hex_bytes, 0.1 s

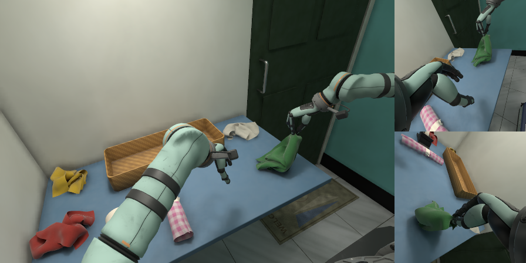R 306 433 603, -7 100 3, -92 -8 39, 0, tips 13 33 105, 19 41 105, 2 38 104. L 48 400 398, 37 93 -5, -14 0 -99, 49, tips 12 -9 105, 18 -70 106, 4 -71 105. Base. Camera 1370, -5 56 83, 100 8 0

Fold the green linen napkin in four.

82F84675F7E97FD84AFFF8008008008008008008008008007F87CD81081F8667BE61E800800800800800800800800800800800800
